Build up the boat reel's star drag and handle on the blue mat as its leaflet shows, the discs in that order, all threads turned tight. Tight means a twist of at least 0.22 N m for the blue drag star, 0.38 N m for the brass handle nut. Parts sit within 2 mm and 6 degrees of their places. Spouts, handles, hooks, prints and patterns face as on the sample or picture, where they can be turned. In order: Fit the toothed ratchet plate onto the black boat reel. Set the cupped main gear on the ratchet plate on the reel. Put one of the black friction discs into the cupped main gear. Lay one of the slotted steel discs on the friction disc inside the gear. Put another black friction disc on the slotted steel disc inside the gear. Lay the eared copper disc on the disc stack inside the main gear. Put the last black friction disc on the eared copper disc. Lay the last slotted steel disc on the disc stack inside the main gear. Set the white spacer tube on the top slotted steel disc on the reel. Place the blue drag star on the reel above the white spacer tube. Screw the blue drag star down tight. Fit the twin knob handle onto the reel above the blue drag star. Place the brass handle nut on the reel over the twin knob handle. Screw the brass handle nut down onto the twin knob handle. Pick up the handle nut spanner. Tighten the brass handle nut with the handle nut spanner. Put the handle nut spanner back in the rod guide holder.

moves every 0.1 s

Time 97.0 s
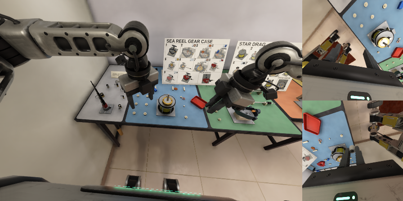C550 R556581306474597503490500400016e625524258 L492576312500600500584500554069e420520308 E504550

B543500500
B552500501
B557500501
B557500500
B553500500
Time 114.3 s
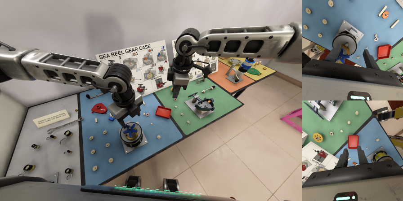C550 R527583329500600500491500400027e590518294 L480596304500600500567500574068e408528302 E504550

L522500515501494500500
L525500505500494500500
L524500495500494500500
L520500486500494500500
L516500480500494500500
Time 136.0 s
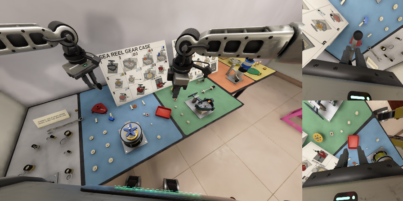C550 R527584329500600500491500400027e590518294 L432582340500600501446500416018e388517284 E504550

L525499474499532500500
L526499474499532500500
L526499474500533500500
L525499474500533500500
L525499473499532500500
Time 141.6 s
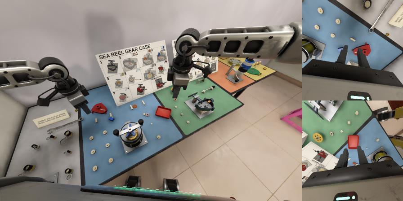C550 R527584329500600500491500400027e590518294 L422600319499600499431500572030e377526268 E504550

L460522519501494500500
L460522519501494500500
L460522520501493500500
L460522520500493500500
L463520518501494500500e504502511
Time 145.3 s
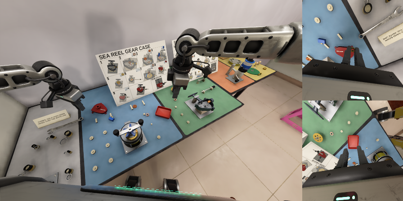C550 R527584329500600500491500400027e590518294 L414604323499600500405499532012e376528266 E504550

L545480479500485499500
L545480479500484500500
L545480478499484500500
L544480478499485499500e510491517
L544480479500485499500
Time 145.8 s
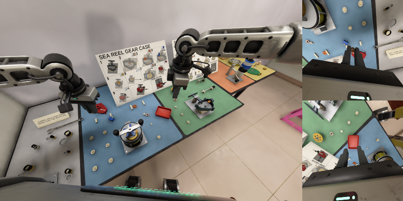C550 R527583329500600500491500400027e590518294 L439592311500600500400500503012e379523271 E504550

L544479479500484500500
L545479478499484500500
L545481478499484499500
L544481479500484499500
L545484479500484500500
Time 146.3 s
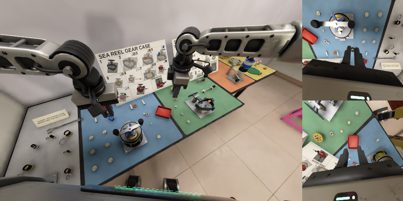C550 R527583329500600500491500400027e590518294 L463580299500600501403500474012e391515287 E504550

L545490479500484500500e540481533
L540505481499486499500
L532519485499489499500
L518523491500493499500
L506518497
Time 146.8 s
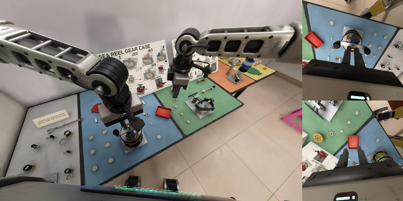C550 R527583329500600500491500400027e590518294 L480587291500600500410500456012e410513301 E504550

L501510499
hold
hold
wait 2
L499502501
L499503501
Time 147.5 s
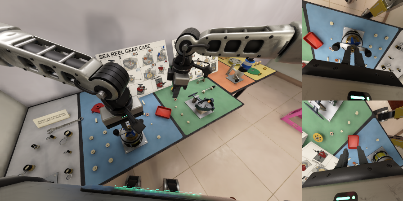C550 R527583329500600500491500400027e590518294 L480588291500600500410501456012e411515302 E504550

L500504501
L500505500
L500506500
L500505500
L500503500
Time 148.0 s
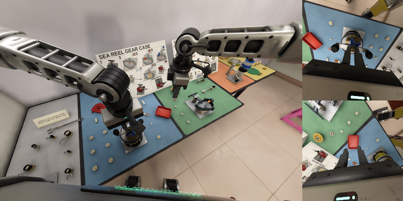C550 R527583329500600500491500400027e590518294 L480591292500600500410500456012e411516303 E504550

hold
hold
L500503500500516500500
L500503500500533500500
L500503500500544500500e501498500
L500503500500551500500
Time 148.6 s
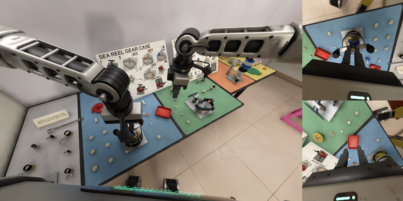C550 R527583329500600500491500400027e590518294 L480590292500600500400500505012e411516302 E504550

L500503500500555501500
L500503500500555501500
L500503500500555500500e501500501
L500503500500555500500
L500503500500555500500
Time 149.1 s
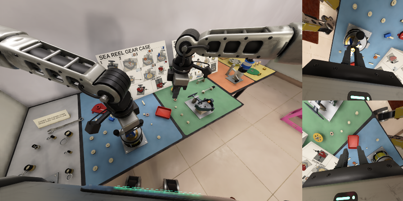C550 R527584329500600500491500400027e590518294 L480591292500600500453500588012e412516303 E504550

L500503500500555500500e501499500
L500503500500556500500
L500503500500556500500
L500503500500555500500
L500503500500555501500e502498501
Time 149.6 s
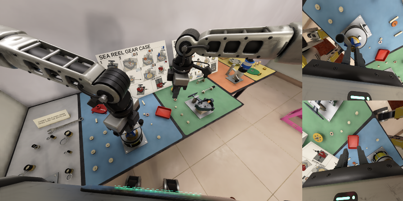C550 R527584329500600500491500400027e590518294 L480591291500600500543500591012e411516303 E504550

L500503500500555501500
L500503500500555500500
L500503500499555500500e501499500
L500503500500555500500
L500503501500555500500
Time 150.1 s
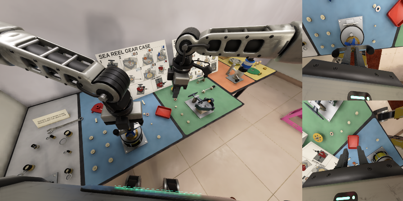C550 R527583329500600500491500400027e590518294 L480591291500600500599500510012e412514302 E504550

L500503500500555500500
L500503500500555500500e502499501
L500503500500556500500
L500503500500556500500
L500502500500554500500
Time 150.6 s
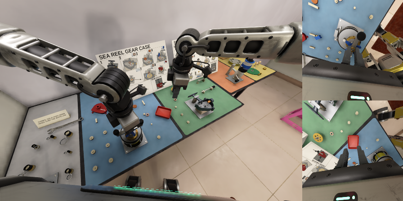C550 R527584329500600500491500400027e590518294 L480591291500600500560500420012e412514302 E504550

L500502500500548500500e502497500
L500502500500540500500
L500502500500523500500
L500502500500508500500
hold
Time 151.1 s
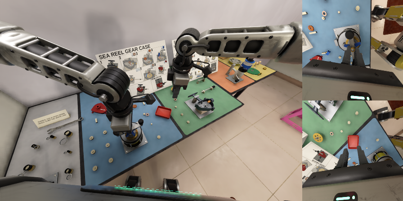C550 R527583329500600500491500400027e590518294 L480591291500600500507500400012e412513302 E504550

hold
L500500500
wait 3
L500501500500492500510
L500502500500482500500
L500502500500468500500
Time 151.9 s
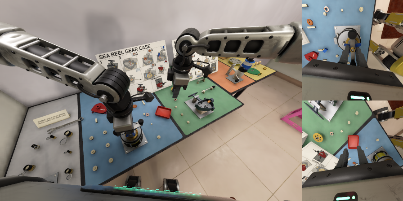C550 R527583329500600500491500400027e590518294 L480592291500600500526500403022e412514302 E504550

L500501500500455500500
L500500500500448500500e501498500
L500499500500447500500
L500499500500447500500
L500500500500447500500
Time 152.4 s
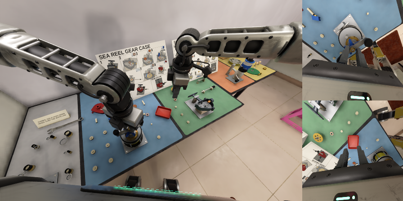C550 R527584329500600500491500400027e590518294 L480592291500600500594500467022e412514302 E504550

L500501500500447500500e501499500
L500500500500447500500
L500499500500447500500
L500500500500447500500
L500501500500447500500e500500501
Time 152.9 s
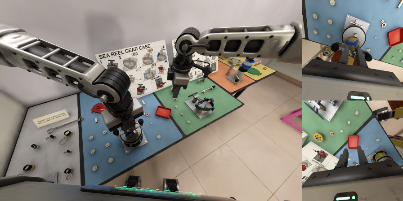C550 R527583329500600500491500400027e590518294 L480591291500600500579500562022e412515303 E504550

L500500500500447500500
L500500500500447500500
L500500500500447500500e499500500
L500500500500447499500
L500500500500447500500
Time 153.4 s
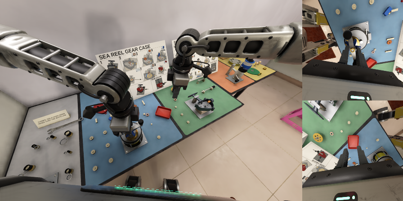C550 R527584329500600500491500400027e590518294 L479592291500600500490500599022e412515303 E504550

L500500500500447500500e500500500
L501500500500447500500
L500500500500447500500
L500500500500447500500e500500500
L500500500500447500500
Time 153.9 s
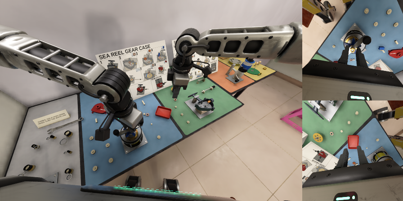C550 R527584329500600500491500400027e590518294 L480592291500600500411500545022e411516303 E504550

L500499500500447500500
L500500500500447500500e500500500
L500500500500449500500
L500500500500454500500
L500500500500462500500
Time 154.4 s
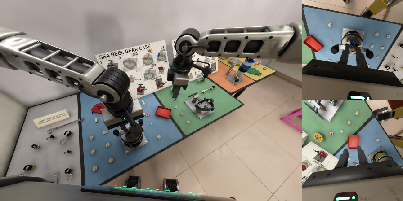C550 R527584329500600500491500400027e590518294 L480591291500600500411500455022e411516303 E504550

L500500500500478500500
hold
L500500500500499500500
hold
L500500500500500500478
hold
